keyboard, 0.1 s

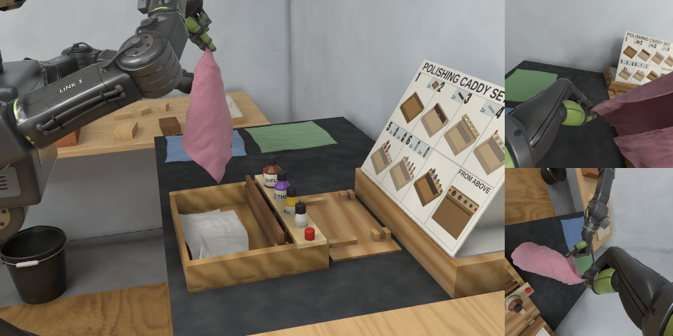R -113 207 1231, 54 84 12, -48 19 85, 0, tips 10 41 124, 20 46 124, 6 45 63, -10 43 56, -22 42 51. L -106 387 1339, 40 65 -65, -88 7 -47, 0, tips 15 -38 126, 16 -52 126, 6 -45 63, -10 -43 56, -22 -42 51. Base. Camera 591, -2 39 92, 100 5 0

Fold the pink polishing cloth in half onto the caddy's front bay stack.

R> d1 s5 L> a2 r5 w3 i2 j1
